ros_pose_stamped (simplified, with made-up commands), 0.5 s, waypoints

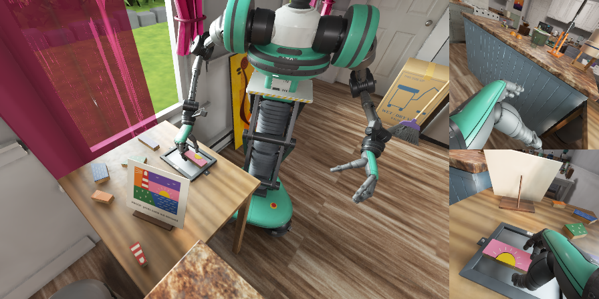R 286 -332 827, 19 38 -91, 91 -42 1, 36, tips 15 11 124, 15 82 125, 6 43 74, -10 40 66, -21 39 60. L 383 270 967, 41 -71 -57, -86 -51 2, 96, tips 15 12 123, 21 -106 124, 4 -106 125, -13 -107 122, -28 -104 102. Base. Camera 903 -26 1532, -69 -17 -70, -26 96 3
right_pose: {position: {x: 0.2864, y: -0.3322, z: 0.8267}, orientation: {x: -0.823, y: -0.525, z: -0.184, w: 0.112}}
right_gripper: {position: 0.0361}
right_thumb: {thumb_x: 0.0151, thumb_y: 0.0114, thumb_z: 0.1242}
right_index: {index_x: 0.0146, index_y: 0.0815, index_z: 0.1253}
right_middle: {middle_x: 0.0063, middle_y: 0.0434, middle_z: 0.0737}
right_ring: {ring_x: -0.0101, ring_y: 0.0400, ring_z: 0.0659}
right_little: {little_x: -0.0215, little_y: 0.0387, little_z: 0.0600}
left_pose: {position: {x: 0.3828, y: 0.2698, z: 0.9675}, orientation: {x: 0.774, y: -0.433, z: 0.398, w: 0.235}}
left_gripper: {position: 0.0960}
left_thumb: {thumb_x: 0.0150, thumb_y: 0.0120, thumb_z: 0.1231}
left_index: {index_x: 0.0211, index_y: -0.1056, index_z: 0.1242}
left_middle: {middle_x: 0.0040, middle_y: -0.1062, middle_z: 0.1253}
left_ring: {ring_x: -0.0126, ring_y: -0.1069, ring_z: 0.1215}
left_little: {little_x: -0.0281, little_y: -0.1044, little_z: 0.1022}
base: {forward: 0.0000, left: 0.0000, turn_left: 0.000}

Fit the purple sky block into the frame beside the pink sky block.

right_pose: {position: {x: 0.2797, y: -0.3936, z: 0.8688}, orientation: {x: -0.833, y: -0.541, z: -0.099, w: 0.051}}
right_gripper: {position: 0.0363}
right_thumb: {thumb_x: 0.0153, thumb_y: 0.0115, thumb_z: 0.1243}
right_index: {index_x: 0.0146, index_y: 0.0822, index_z: 0.1253}
right_middle: {middle_x: 0.0063, middle_y: 0.0434, middle_z: 0.0738}
right_ring: {ring_x: -0.0102, ring_y: 0.0402, ring_z: 0.0653}
right_little: {little_x: -0.0212, little_y: 0.0386, little_z: 0.0599}
left_pose: {position: {x: 0.3827, y: 0.2697, z: 0.9674}, orientation: {x: 0.774, y: -0.433, z: 0.398, w: 0.235}}
base: {forward: 0.0000, left: -0.0001, turn_left: 0.000}
